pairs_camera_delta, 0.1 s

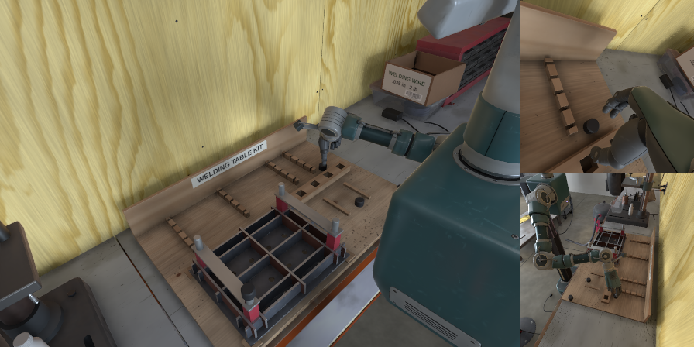R 229 -63 1128, 7 79 61, 18 -62 77, 56, tips 15 11 124, 24 82 125, 6 82 126, -10 40 66, -22 39 59. Base. Camera 749, -6 -78 -62

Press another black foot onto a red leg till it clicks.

position x=+4 y=+1 z=+21 rotation rx=+0.3 ry=+5.1 rz=+4.0 grip=+1 thumb thumb_x=+0 thumb_y=+0 thumb_z=+0 index index_x=+0 index_y=+0 index_z=+0 middle middle_x=+0 middle_y=+0 middle_z=+0 ring ring_x=+0 ring_y=+0 ring_z=+0 little little_x=+1 little_y=+0 little_z=-1 | base forward=+0 left=+0 turn_left=+0.0
